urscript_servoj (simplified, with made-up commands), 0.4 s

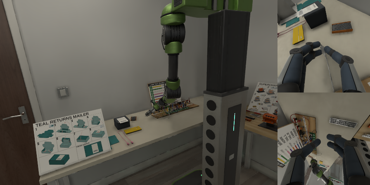R joints 67 5 102 61 -99 122, 363 -516 237, 24 32 -92, -94 -17 -31, 16, tips 0 -17 145, 12 16 147, -12 16 147. L joints -27 4 67 124 51 2, 517 206 66, 18 82 -54, 86 -40 -32, 6, tips 0 9 145, 12 -17 147, -12 -10 145. Torso joints 764. Base. Camera -649 822 604, 88 -41 -23, -44 -89 -9
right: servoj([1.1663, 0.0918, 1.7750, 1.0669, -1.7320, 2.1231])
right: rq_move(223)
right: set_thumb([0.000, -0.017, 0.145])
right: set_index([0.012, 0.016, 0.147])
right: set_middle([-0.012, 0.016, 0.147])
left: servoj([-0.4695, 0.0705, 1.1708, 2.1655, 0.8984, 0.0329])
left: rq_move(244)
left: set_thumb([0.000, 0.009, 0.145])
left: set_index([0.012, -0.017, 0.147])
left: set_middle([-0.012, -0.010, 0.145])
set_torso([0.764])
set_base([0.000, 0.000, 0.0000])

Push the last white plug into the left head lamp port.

right: rq_move(224)
right: set_middle([-0.012, 0.017, 0.147])
left: servoj([-0.4695, 0.1032, 1.1931, 2.1288, 0.9287, 0.3679])
left: rq_move(255)
left: set_thumb([0.000, -0.002, 0.141])
left: set_middle([-0.012, 0.010, 0.135])
set_base([0.000, 0.000, -0.0003])
